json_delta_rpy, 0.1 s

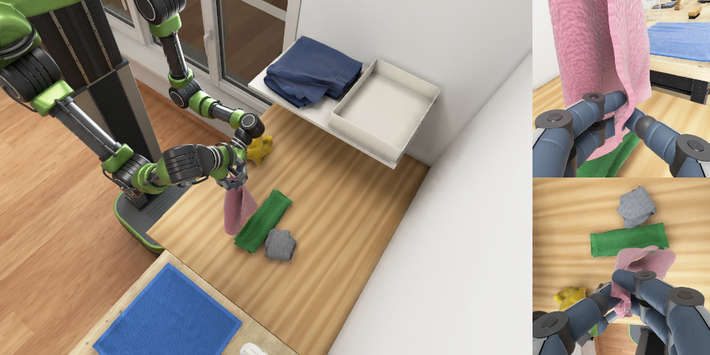R 620 -23 420, 18 28 -94, 5 -96 -27, 0, tips 0 -5 145, 12 1 145, -12 5 147. L 550 39 211, 66 -70 -28, -75 -61 -25, 0, tips 0 6 145, 12 -4 147, -12 -2 147. Base. Camera 961 -372 1241, -30 43 -85, 77 64 5

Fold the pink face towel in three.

{"right": {"position": {"x": -2.7, "y": -0.9, "z": -0.9}, "rotation": {"roll": -0.5, "pitch": 0.6, "yaw": -1.7}}, "left": {"position": {"x": -1.9, "y": 8.9, "z": 3.8}, "rotation": {"roll": 2.7, "pitch": -1.6, "yaw": 1.1}}}
